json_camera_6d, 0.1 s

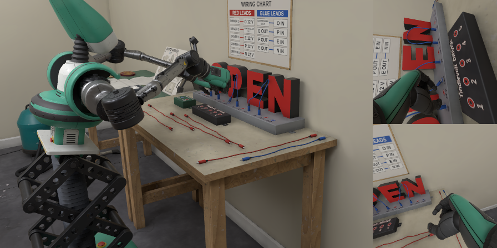R 125 -138 1459, 9 46 88, 100 -3 -9, 11, tips 15 28 124, 16 66 125, 6 43 74, -10 40 66, -22 39 59. L 130 -156 1982, 37 46 81, -90 -4 43, 12, tips 15 -29 125, 15 -67 126, 6 -44 74, -10 -40 66, -22 -39 59. Base. Camera 578, -6 -95 -31
{"right": {"position": [0.125, -0.138, 1.459], "rotation": [0.010, -0.889, 0.458, 0.996, -0.033, -0.086], "gripper": 0.011, "thumb": [0.015, 0.028, 0.124], "index": [0.016, 0.066, 0.125], "middle": [0.006, 0.043, 0.074], "ring": [-0.010, 0.040, 0.066], "little": [-0.022, 0.039, 0.059]}, "left": {"position": [0.130, -0.156, 1.982], "rotation": [-0.236, 0.885, -0.401, -0.900, -0.044, 0.433], "gripper": 0.012, "thumb": [0.015, -0.029, 0.125], "index": [0.015, -0.067, 0.126], "middle": [0.006, -0.044, 0.074], "ring": [-0.010, -0.040, 0.066], "little": [-0.022, -0.039, 0.059]}, "base": [0.000, 0.000, 0.000]}

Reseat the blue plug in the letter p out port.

{"right": {"position": [0.124, -0.140, 1.462], "rotation": [0.009, -0.888, 0.460, 0.996, -0.035, -0.086], "gripper": 0.012, "thumb": [0.015, 0.028, 0.124], "index": [0.015, 0.065, 0.125], "middle": [0.006, 0.043, 0.074], "ring": [-0.010, 0.040, 0.066], "little": [-0.021, 0.039, 0.060]}, "left": {"position": [0.129, -0.156, 1.985], "rotation": [-0.237, 0.885, -0.401, -0.900, -0.045, 0.433], "gripper": 0.012, "thumb": [0.015, -0.029, 0.125], "index": [0.014, -0.068, 0.126], "middle": [0.006, -0.043, 0.074], "ring": [-0.010, -0.040, 0.066], "little": [-0.021, -0.039, 0.060]}, "base": [0.000, -0.024, 0.000]}
